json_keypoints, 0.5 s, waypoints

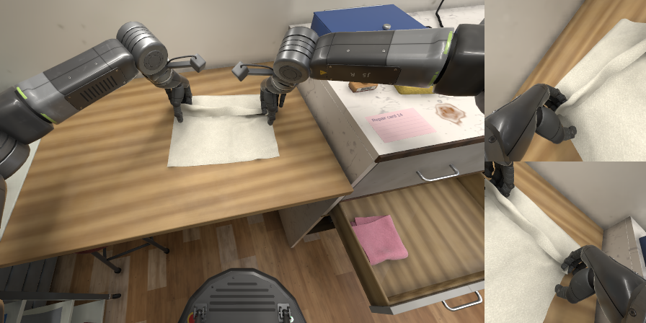R 579 -74 837, -17 -3 -98, 97 14 -17, 34, tips 15 22 124, 21 72 126, 4 71 126, -13 72 122, -28 74 109. L 603 172 826, -24 3 -97, -97 10 24, 46, tips 15 -16 125, 21 -77 126, 4 -77 125, -13 -78 122, -28 -79 109. Base. Head 0 48. Camera 147 0 1260, 55 0 -84, 0 -100 0
{"right": {"points": [599.5, -70.0, 955.1, 552.6, -77.3, 841.6, 605.4, -69.7, 832.2], "thumb": [15.1, 22.3, 124.5], "index": [20.7, 71.7, 125.9], "middle": [3.9, 71.2, 125.8], "ring": [-12.7, 71.8, 121.8], "little": [-27.7, 74.1, 109.1]}, "left": {"points": [631.8, 168.7, 942.1, 571.4, 175.1, 833.5, 634.7, 168.5, 817.7], "thumb": [14.5, -16.4, 124.7], "index": [21.1, -76.9, 125.7], "middle": [4.0, -77.2, 125.3], "ring": [-12.5, -77.7, 121.7], "little": [-27.5, -79.5, 109.3]}, "base": [0.0, 0.0, 0.000], "head": [0.000, 0.838]}

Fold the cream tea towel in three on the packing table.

{"right": {"points": [592.5, -70.9, 949.5, 545.5, -78.3, 836.1, 598.3, -70.7, 826.6], "thumb": [15.0, 22.7, 124.4], "index": [20.6, 71.5, 125.9], "middle": [3.9, 71.6, 125.8], "ring": [-12.6, 71.8, 121.7], "little": [-27.7, 73.6, 109.1]}, "left": {"points": [608.0, 169.9, 942.8, 547.3, 176.3, 834.4, 610.8, 169.6, 818.4], "thumb": [14.6, -16.5, 124.8], "index": [21.1, -77.5, 126.0], "middle": [3.8, -77.7, 125.5], "ring": [-12.9, -77.3, 121.6], "little": [-27.3, -79.1, 109.5]}, "base": [-0.1, -0.1, 0.000]}
